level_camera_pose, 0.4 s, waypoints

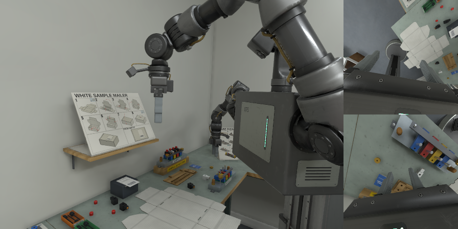R 327 451 1411, 0 100 -1, 16 -1 -99, 42. L -41 83 630, 0 100 0, -8 0 100, 110. Camera 605, 0 12 99, 100 -3 0
R582613603500600499516499401042 L490521407500600500492500600110

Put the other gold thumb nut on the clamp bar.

R583611625500600500570500428042 L490521408500600500492500600110
